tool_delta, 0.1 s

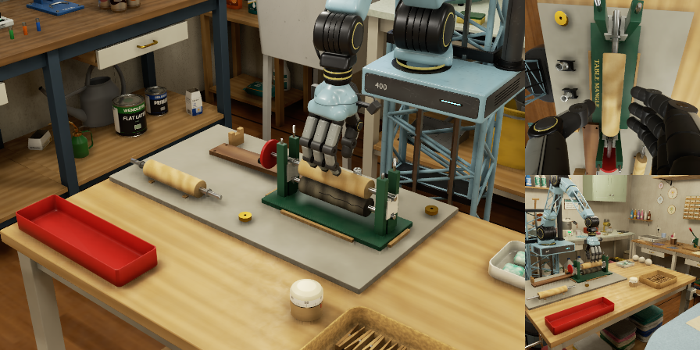R 142 773 1533, 0 100 0, -65 0 -76, 57, tips 0 -41 176, 30 39 178, 0 38 178, -30 38 178. Base. Camera 936, -1 47 88, 100 2 0

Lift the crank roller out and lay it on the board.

R497500505498500500499t500500500i500499501m500500501r500500500 B500500500
